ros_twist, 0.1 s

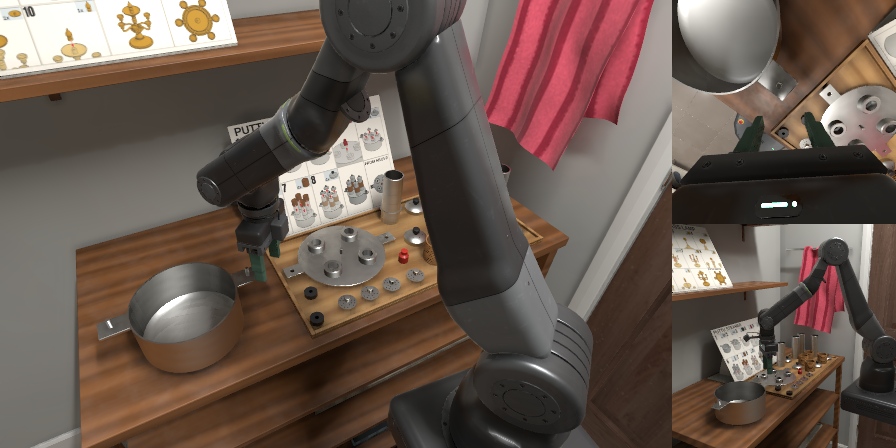R 460 249 143, -1 0 -100, 81 -59 -1, 58. Base. Camera -124 322 703, 73 -27 -63, -35 -94 -1

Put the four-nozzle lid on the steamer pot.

twist: {linear: {x: 0.068, y: -0.225, z: -0.044}, angular: {x: -0.02, y: 0.01, z: -0.13}}
gripper: {position: 0.058}
cmd_vel: {linear: {x: 0.000, y: 0.000}, angular: {z: 0.00}}
